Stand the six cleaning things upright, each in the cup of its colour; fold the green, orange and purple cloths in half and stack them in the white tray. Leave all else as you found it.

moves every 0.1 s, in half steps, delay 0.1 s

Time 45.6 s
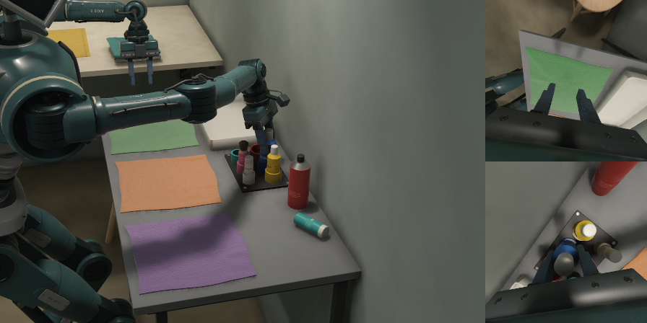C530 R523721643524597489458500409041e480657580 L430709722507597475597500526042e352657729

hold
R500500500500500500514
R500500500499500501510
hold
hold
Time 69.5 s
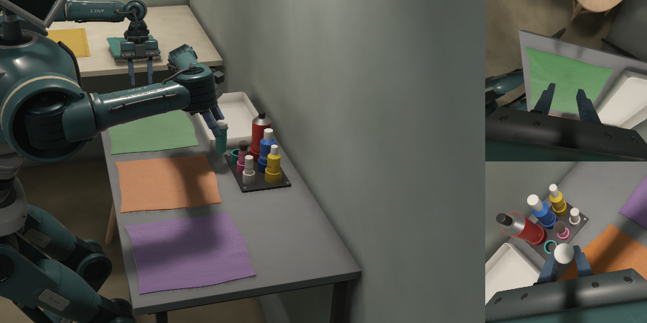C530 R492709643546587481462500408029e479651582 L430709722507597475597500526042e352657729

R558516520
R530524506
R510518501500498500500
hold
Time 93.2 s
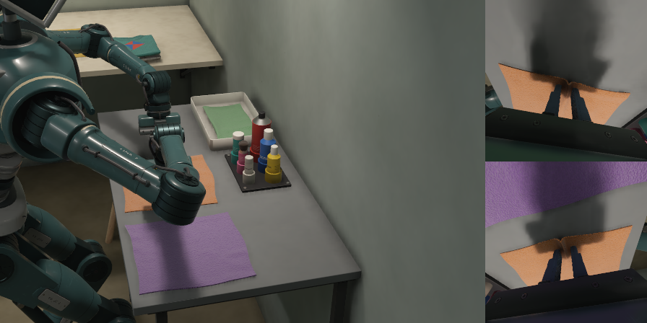C530 R460736603494596526402500479019e476677514 L452736651506597475598499521018e397675718

R503506500499500499494 L499506501500500503500
R503506500499500499495 L500506500500500500496
L500506500500500500500
R501506499500500500497 L497506500500500503497
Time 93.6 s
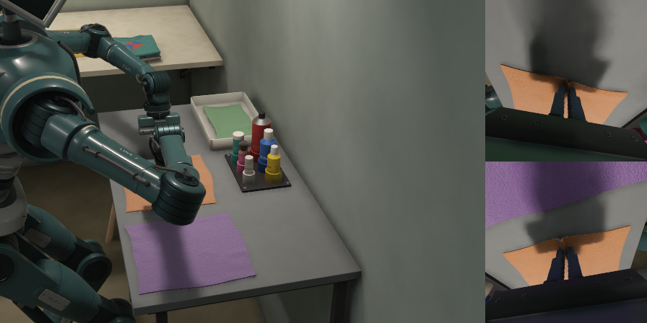C530 R461736603495597526402500480008e476677514 L452736651506596474598499521007e397675718

hold
R500506497499500501497
L497506500500500500500
L497506500500500500497
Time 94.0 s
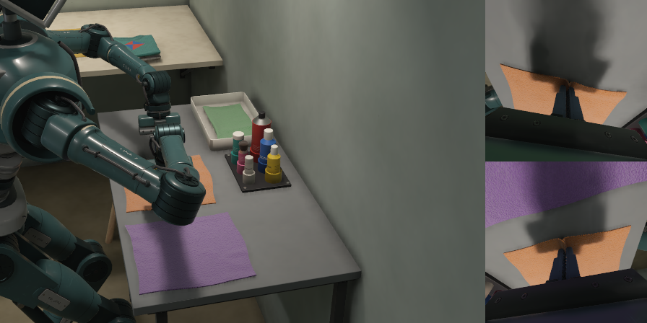C530 R461736603495596526402500479003e476677514 L452736651506597474598500521004e397675718

R499506499500500500504
hold
L497506500500500503504
hold
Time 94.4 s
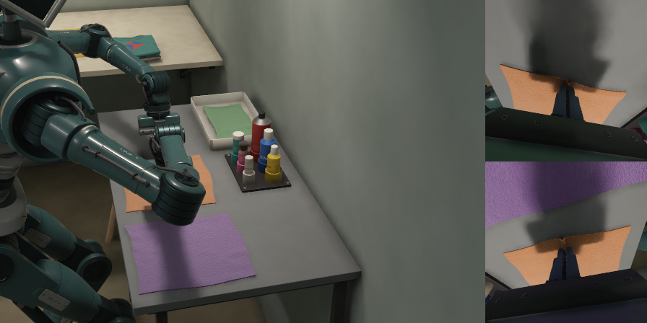C530 R461736603495596526402500479003e476677514 L452736651506596474598499521003e397675718

hold
R500492500 L499492501e503488503
R501476501 L499476504
R502448504e510474507 L502448507
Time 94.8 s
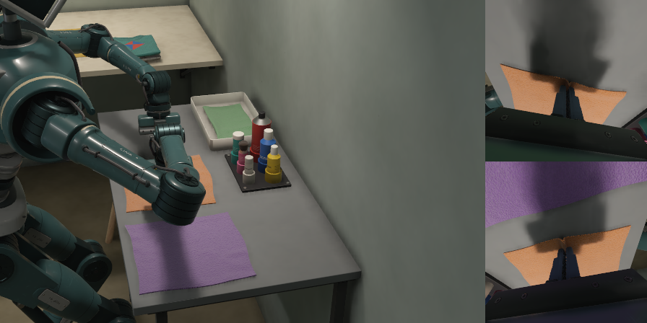C530 R461736603494596526402500479003e476676514 L452735651505597474598500521004e397674718

R500426508e514462511 L502426510
R502416510 L502416510
R502416510 L503414511
R503416514 L502416516
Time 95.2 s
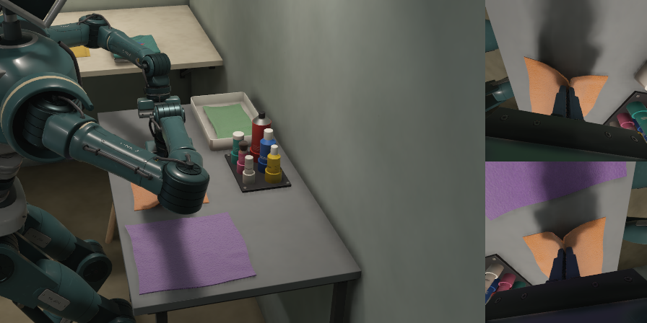C530 R461722604494596526402500479003e478670515 L452721652505596474598500521004e397667720

R503418523500500497500 L502420524501500499500
R505426544 L504428542501500496500
R507442565500500494500 L506442564503498494500
R511460585501498490500 L508460588503498491500
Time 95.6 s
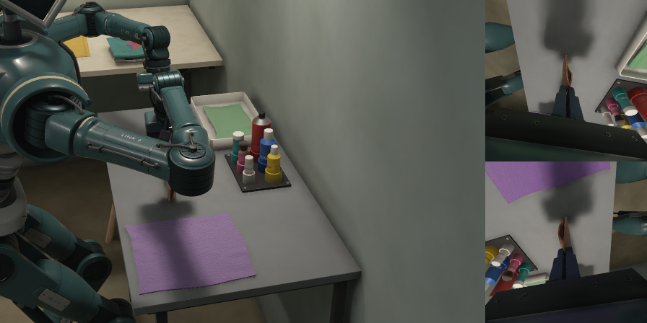C530 R462705609496597526402501479003e482663522 L452704657507597475598499521004e394660722

R512474600503498489500 L508476602503498491500
R513484606503498489500e515480603 L507484606501498490500
R514486607503498489500 L510488606503498489500
R518486606504498487500 L514488604504498487500
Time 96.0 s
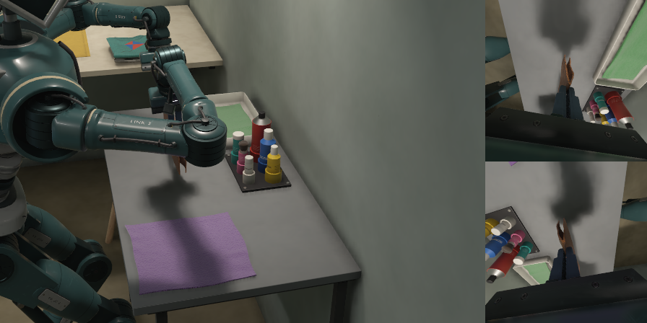C530 R463699626501597526403506478003e487659544 L454698674512596476597493522004e382658727

R525488604505498486500 L520488604505496489500
R535490602505498486500 L528490604505496489500
R546490599504498484500 L539492601505498486500
R558492593505498483500 L552494593505498483500e503496500
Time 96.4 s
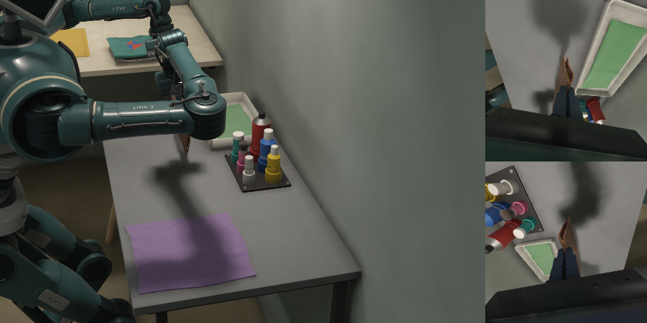C530 R468696651509595529404516477003e486656563 L458695699522595478596483524004e375657729

R569494587505498483500 L563494588505498483500e520494497
R580496579505500483500 L574494579505500483500
R587498571505500480500 L582496573507500481500
R595500563505500480500 L589500566507498481500
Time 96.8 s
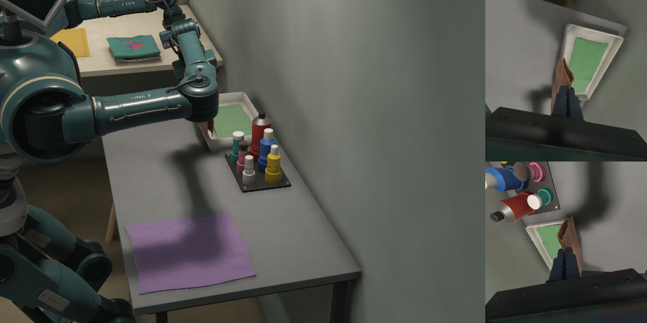C530 R481694669519593531407527477003e481653578 L470694717533592481593472524003e379657728

R599500556505500480500 L593500558507498481500
R600500551505500480500 L595500554507500481500
R592500546505500480500 L588500550505500483500
R570500534504500484500 L567500537504498487500
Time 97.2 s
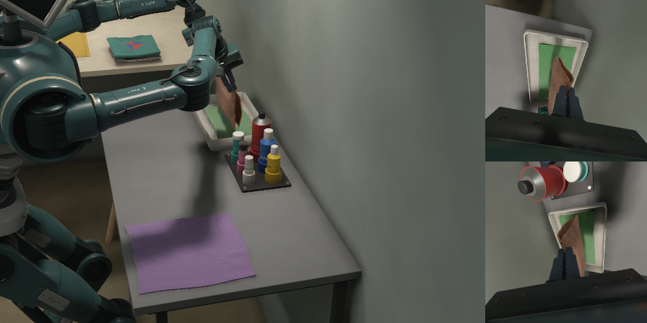C530 R500694682531589534411540478003e476652588 L489694730544588484589460522003e392658723

R547500520 L544498523504498490500
R526500508503500494500 L520498511
R513500501501500496500
L501500501
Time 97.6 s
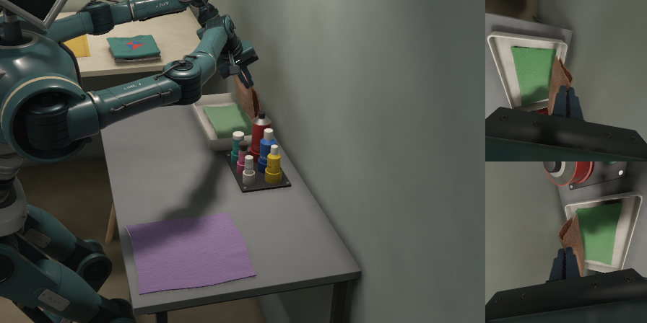C530 R509694688536586536414546478003e472652595 L499693735550585486586454522003e401658719

hold
L500500500
hold
hold
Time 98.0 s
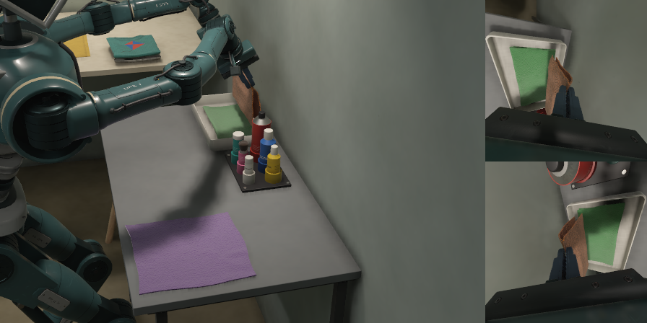C530 R510694688538585536414547478003e472653594 L499693735550585486586453522003e402658719

R511514500 L510512504501500499500
R520528502500500497500 L520526505501500496500
R524550504500500494500 L524546506501500496500
R518562504500500494500 L520560505501498496500
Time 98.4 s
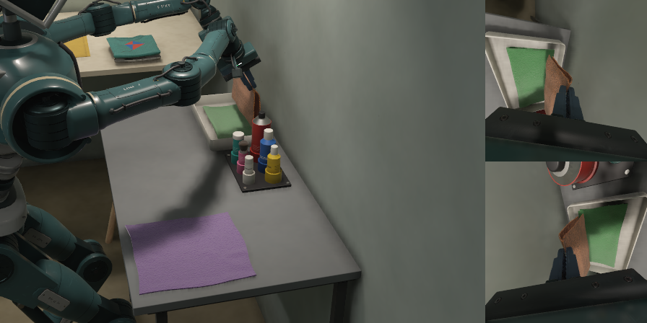C530 R512697688538585537415547479003e471654595 L501696736551585486585452522003e403659718

R499566499 L497564500503498497500
R477564492500500497500 L476560494
R459556488 L457552490
R450550486500500500500 L449550487499500501500
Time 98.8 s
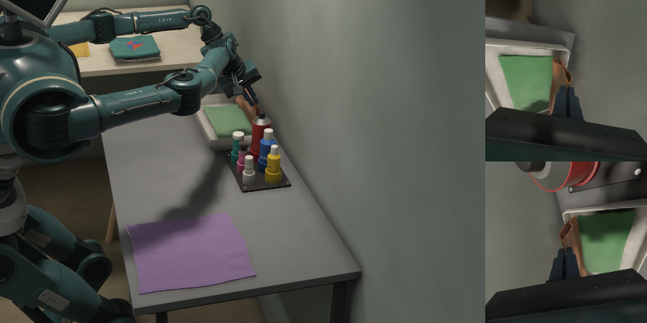C530 R513708688540584537416549479003e472660594 L502707736553584487584450522003e401665718

R447548486499500504500 L444548486497502503500
R447550486499500507500 L444548486497502506500
R449550484497500509500 L446548487497500509500
R450548486497500509500 L446548487497500509500
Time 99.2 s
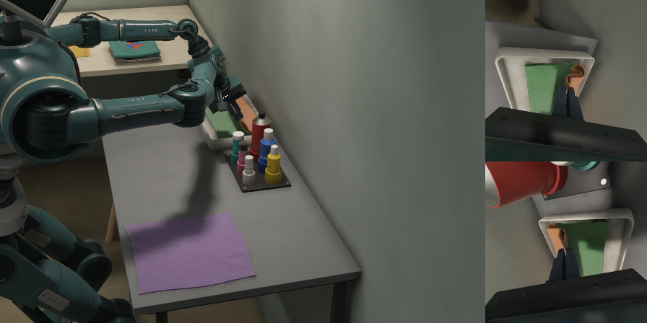C530 R501720685539585537415548479003e474665590 L491718733551585486585452522003e390670723

R457542490496500507500 L453540488499500507500
R464536491497500506500 L462534491499500507500
R473528491 L472528492
R480522492499500501514 L479524493499500501514
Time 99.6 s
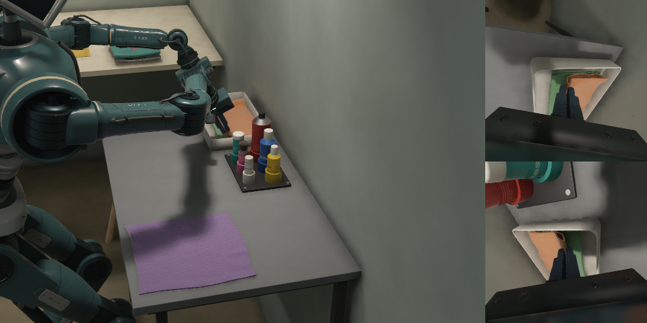C530 R492729683534587535413543478003e474670588 L482727731547587486587457522003e382672725

R489514497499500501512 L486514498500500500512
hold
hold
hold
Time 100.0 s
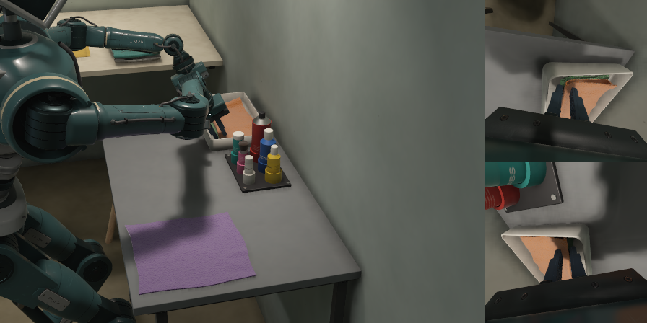C530 R489732682533588535412542477015e474671588 L479731730546587485588457522015e380673725

hold
R493486499 L494486497
R486468495 L487470496
R477448489 L477450492
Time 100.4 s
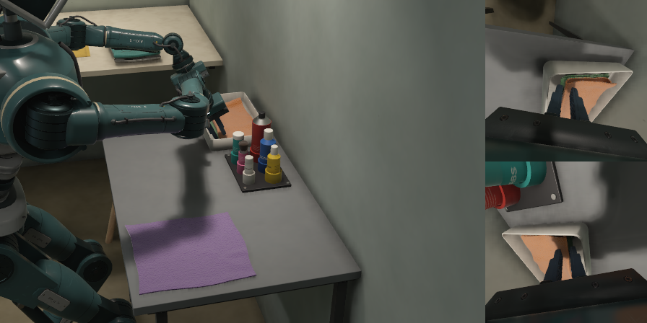C530 R488730682533588535412542477015e474671588 L478729730546587485588457522015e379673726

R473440479501500501527 L473442479499500501527
R476454450499500504500 L477454448499500504500
R487478415497500506500 L487476415499500507500e496480504
R496496397497500509500 L493494394499500510500
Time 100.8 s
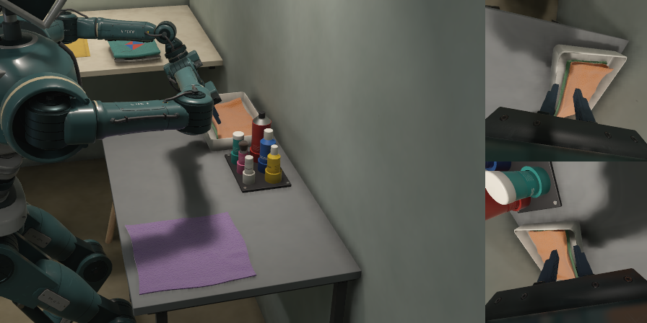C530 R484720674532588534412541477034e478665583 L473719722545588485588459523034e374668728

R497504390496500510500 L497500390497500509500
R496506388496500510500 L497504387496500510500
R496506388496500510500 L499504388496500510500
R497506384497500511500 L497504387499500510500
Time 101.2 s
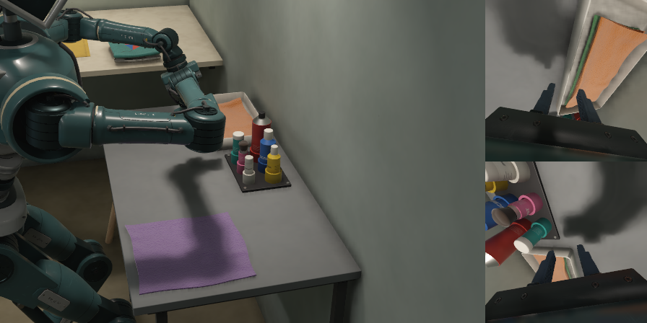C530 R483720651526591533409535476042e485665562 L472719699538591484591466523042e378667727

R497506387497500511500 L497504387497500509500
R496506386496500510500 L497504387497500509500
R496506388496500510500 L497502390497500509500
R497506387496500510500 L499502388497500509500
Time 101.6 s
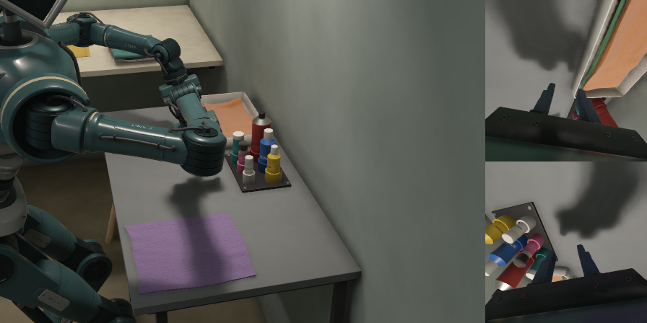C530 R483721628520593532407529476042e486665539 L472720676533593483593472524042e388669724

R497506387496500510500 L497502387497500509500
R496506388496500510500 L496504388496500510500
R496504388496500510500 L497504390496500510500e571506452
R496504388497500511500 L499504388497500509500e572504444
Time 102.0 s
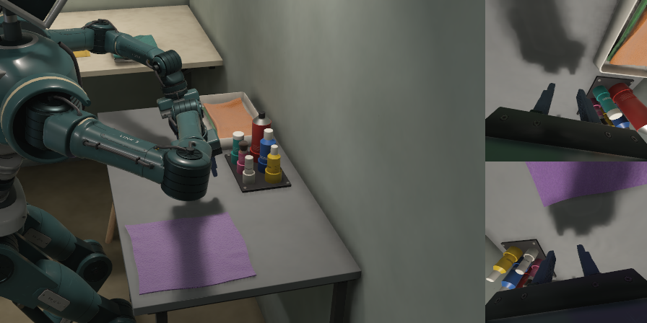C530 R482722604514594530406522475042e479664515 L471721652526595481595479525042e402671717

R497504387497500511500 L497502387497500509500e571502440
R496504388496500510500 L496502388497500509500e568510432
R496504388496500510500 L499502388497500509500e565508426
R497504390497500509500 L497502387497500509500
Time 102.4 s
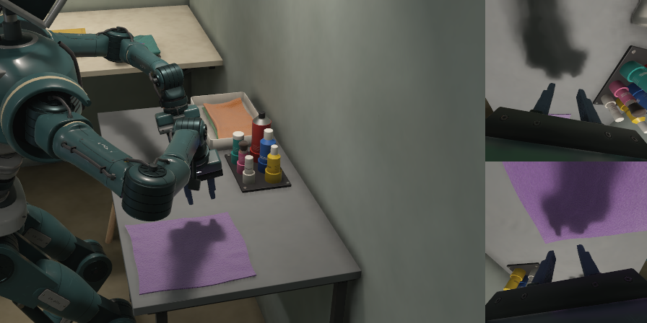C530 R482722584508596528404515475042e465660494 L471721631521596480596485525042e417672704

R496504388499498510500 L497504387497500509500
R496504388497498511500 L497504387497500509500
R497502390496500510500 L497502387497500509500
R497502390497500509500 L497502390497500509500
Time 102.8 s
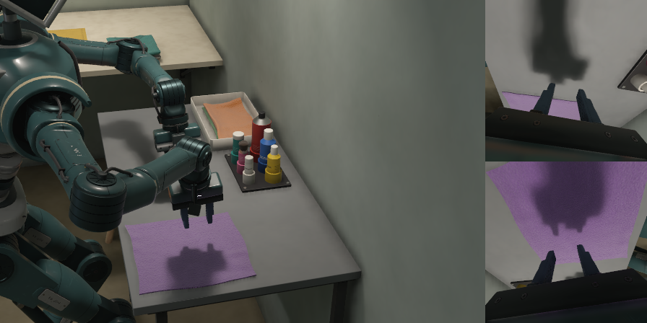C530 R481723560501596527404509474042e446656480 L471722608514596478596491525042e429674686

R496504391497500509500e426490471 L497504393496498507500
R496516402497500509500 L498514401496500507500
R499526419499500507500 L498524418497500506500
R499534449 L499532452497500503500
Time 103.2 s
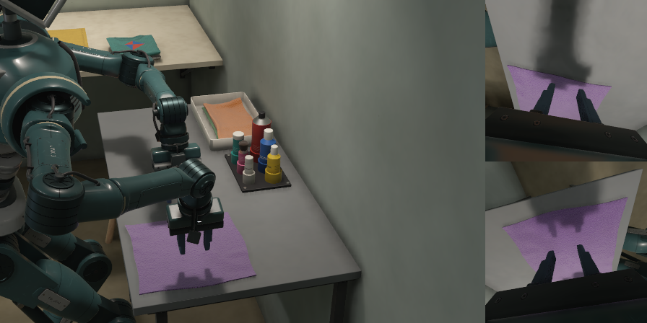C530 R481725536495597526403502474042e430653473 L470725583507597476597499526042e435675666

R499534477497500503500 L501534479
R498522496 L501522496
hold
hold
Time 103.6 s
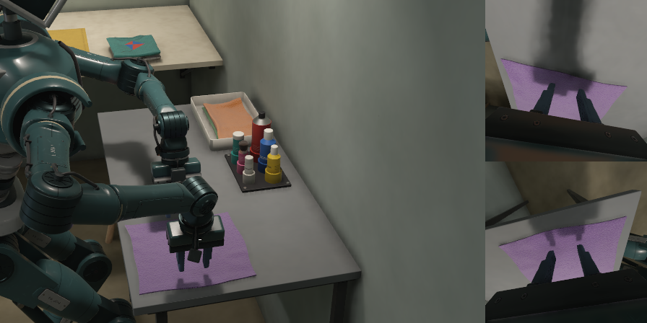C530 R481730531493597525403500474042e429652473 L470730578507597475597500526042e435678660

hold
R507508498 L499510499
R511518497 L497518497
R510524496503500500500 L498522496501502501500
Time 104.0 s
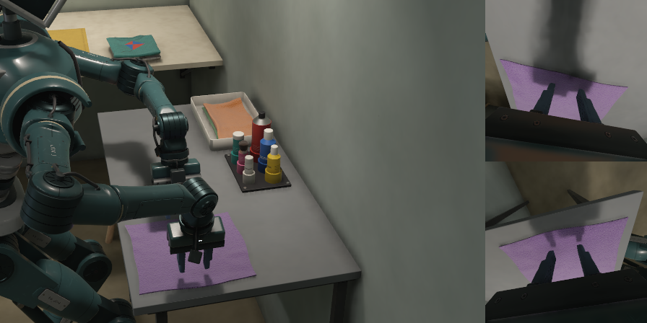C530 R482732531493597524403500474042e429652473 L470731578507597475597500526042e435678660

R508522497 L500522497
R504518498 L499520499
R503516500 L497516500
L500508500
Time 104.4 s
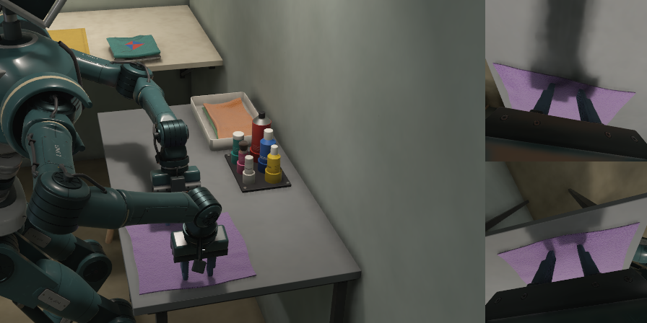C530 R483736531493596526403500474042e432653474 L470735578506597476597500525042e435680659

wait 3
R500504500 L500506500
R500506500500500500493 L500506500499500501493
hold
R500504500500500500493
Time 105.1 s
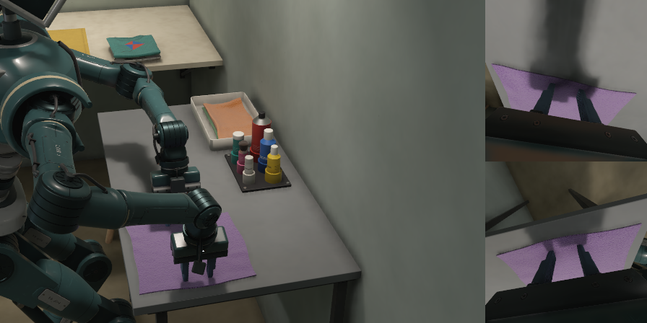C530 R483737531494596526403500474039e432653474 L470736578506597475597500525042e434681659

L499506501500500500493
R500504500500500500493
L499506501501500501493
R501506499500500500493
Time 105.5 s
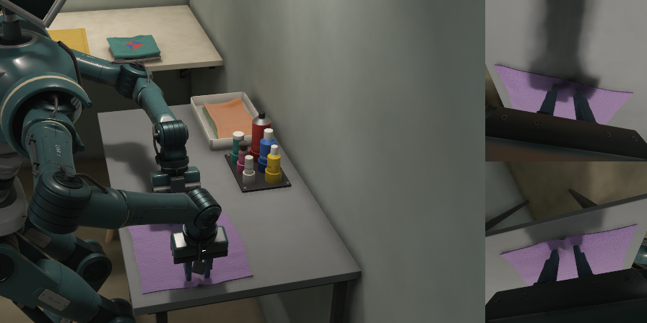C530 R483737531494596526403501474027e432653474 L470736578507596474597500525030e434681660

L500506500501500501493
R499504499499500501493
L500506500500500500493
R500506500500500500494
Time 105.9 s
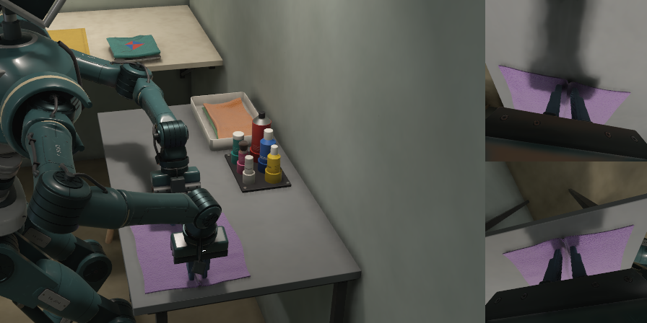C530 R483737531494597525403500474015e432653474 L470736578507597475597500525018e434681659

L499506501501500501496
R499504499500500500497
L500506500501500501497
R501504499500500500497
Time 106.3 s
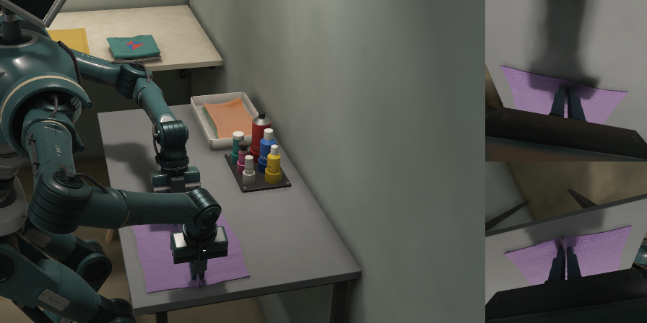C530 R483737531494597525403500474005e432653474 L470736578507597475597500525008e434681659

L497506500
hold
L497506500499500501497
hold
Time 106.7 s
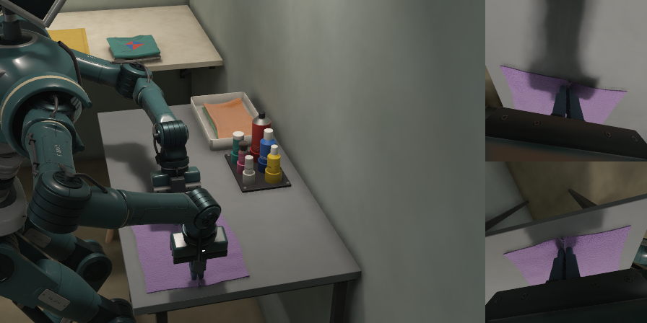C530 R483737531493596525403500474003e432653474 L470736578507597475597500525004e434681659

R503504500500500500504
L497506500501500501504
hold
hold
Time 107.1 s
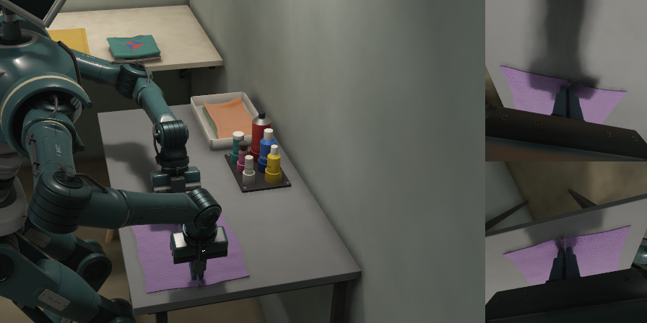C530 R483737531493596525403500474003e432653474 L470736578507596475597500525004e434681659

R503490500 L499492501
R503472503 L497474503
R500446506 L500446506
R500426508 L502424510
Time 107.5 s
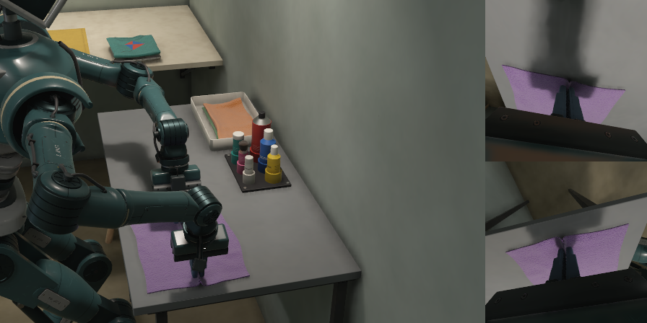C530 R483734531493596526403500474003e431653474 L470734578506597475597500525004e435680660

R500416508 L503414511
R502414510e487506496 L503414511
R500416514 L502416516
R499420524 L501420525
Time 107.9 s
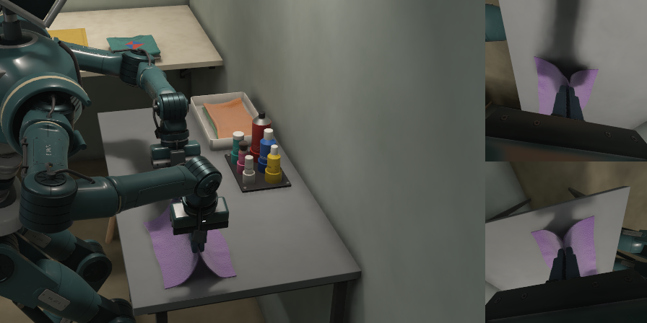C530 R483720532494596526403501474003e427652473 L470719580506597475597500525004e437671662

R498430548500500500500 L498430548501500499500
R496446571500500497500 L493446571
R492466592501500496500 L490468592501500496500
R488484602501500496500 L490484604e470506590
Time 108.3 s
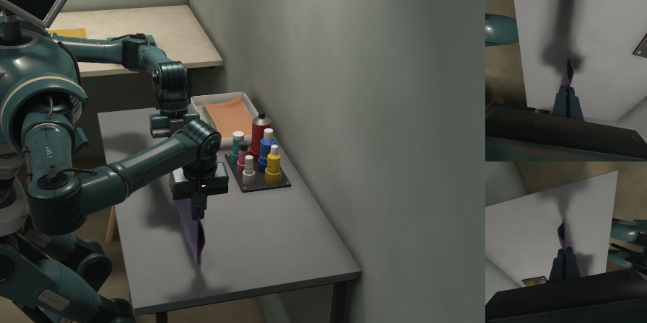C530 R483704540494596526403501474003e432653474 L470703587507597475597499525004e436664670

R489494608501500496500 L489494608501500496500
R490494609503500494500 L489496608503500497500
R489494608503500494500 L487496609503500497500
R490494606503502494500 L489494608503500497500
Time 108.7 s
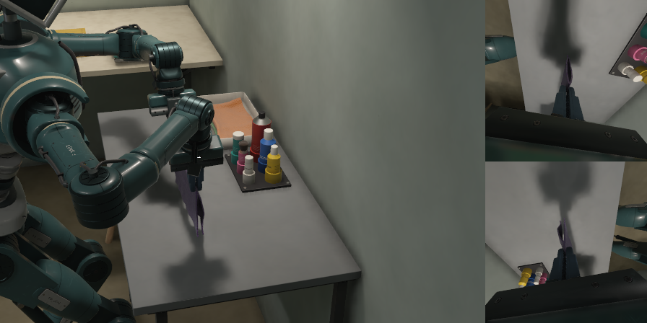C530 R480700564498596526404505474003e449654481 L467699611511596476597495525004e429665690

R489496608501502496500e591500576 L489496608501500496500
R490494609500500494500e590496585 L489494608501500496500
R490494609501500493500e583496593 L487494609503500494500
R490496609503500494500e572498601 L487496609
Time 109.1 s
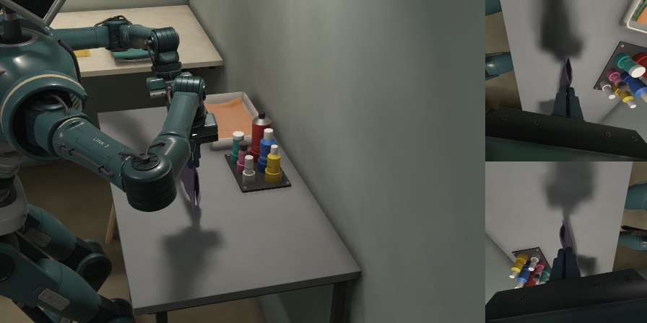C530 R477698586501596527404508475003e468655497 L464698634514596476596492525004e416665707

R491494608503500494500e563496605 L489494608503500497500
R491494608503500494500e554494609 L489494608503500497500
R491494608503500494500e544494611 L489494608504500496500
R491494608503500494500e534490609 L489494608503500494500
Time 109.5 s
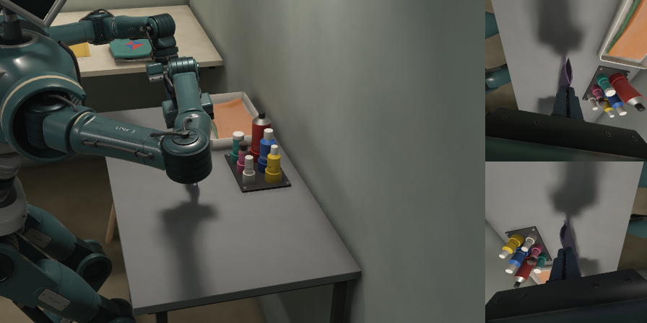C530 R475697609505596528404512475003e481654519 L462697656517596478596489525004e400665719

R490494606503500494500 L489494608
R490494609501500493500 L490496609501500496500
R493494609501502493500 L493494609503500494500
R498496609501502493500 L496494609503498494500
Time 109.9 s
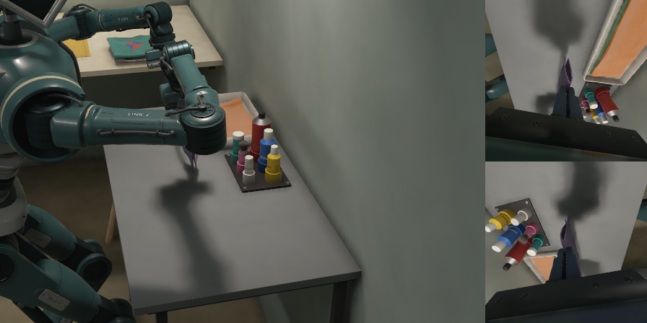C530 R472695631508595529405516475003e487652542 L459695679520595478596485524004e385664726

R510496609503500491500 L507494609504498493500
R524496605504500490500 L520496607504500490500
R541496602504500487500 L537498604505500489500
R555496596502500486500 L552498596505500486500
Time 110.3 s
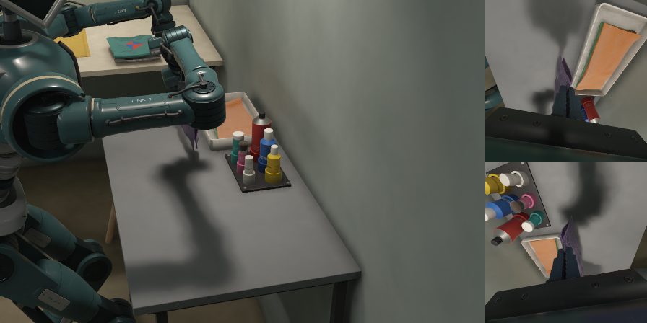C530 R473694654513594530405521476003e485650564 L460694701526595480595479524003e376663728

R570498586504500484500 L567498586507500484500
R584500577504500482500 L578498580505500483500
R594500567505500480500 L587500569505500483500
R601500560505500480500 L595500563507498481500
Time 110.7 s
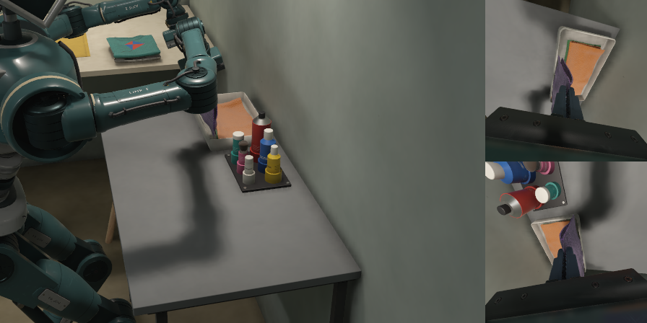C530 R485694673522592532408531476003e480649579 L473694720535592482592469523003e382664727

R600500554505500480500 L596500556507498481500
R595500546505500480500 L589500549507500481500
R574500535504500484500 L569498538505500486500
R551500521503500489500 L546498524504498490500
